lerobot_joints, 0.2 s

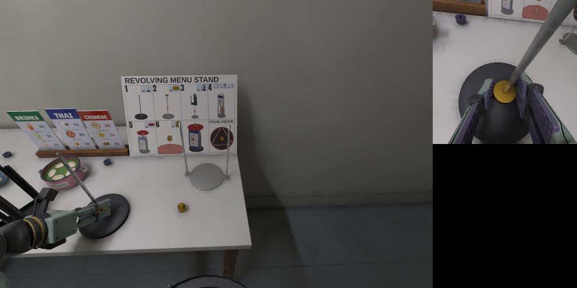R joints -120 49 66 121 88 87 18, 555 302 46, 68 -34 -65, -26 -94 22, 34. Torso joints 615. Base. Camera 239 -8 551, 74 -7 -67, -9 -100 0
{"j1.pos": -120.2, "j2.pos": 48.6, "j3.pos": 66.5, "j4.pos": 120.5, "j5.pos": 88.3, "j6.pos": 87.4, "j7.pos": 18.5, "grip.pos": 28, "t1.pos": 615.1, "forward.pos": 0.0, "left.pos": 0.0, "turn_left.pos": 0.0}

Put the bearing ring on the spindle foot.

{"j1.pos": -119.9, "j2.pos": 47.3, "j3.pos": 66.0, "j4.pos": 120.5, "j5.pos": 89.5, "j6.pos": 88.6, "j7.pos": 18.8, "grip.pos": 20, "t1.pos": 615.0, "forward.pos": 0.0, "left.pos": 0.1, "turn_left.pos": 0.0}
